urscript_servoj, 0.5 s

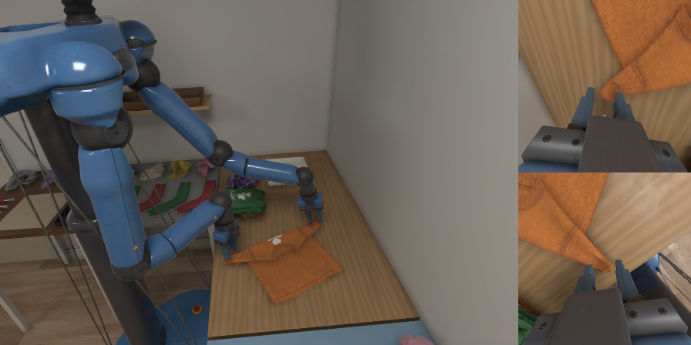R joints -42 -13 108 -3 -94 76, 296 -35 73, 4 -2 -100, -57 -82 -1, 36. L joints -16 33 47 -6 -66 -92, 653 78 75, 26 3 -96, -91 33 -24, 34. Torso joints 761. Camera 326 -835 895, 10 84 -53, 99 -14 -5
servoj([-0.7312, -0.2188, 1.8840, -0.0447, -1.6453, 1.3350]) # right
rq_move(158) # right
servoj([-0.2718, 0.5743, 0.8263, -0.1032, -1.1539, -1.6025]) # left
rq_move(162) # left
set_torso([0.761])

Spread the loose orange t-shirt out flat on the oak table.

servoj([-0.6345, -0.1424, 1.8085, -0.0655, -1.6114, 0.8645]) # right
servoj([-0.3174, 0.5424, 0.8880, -0.0597, -1.2480, -1.9489]) # left
rq_move(154) # left
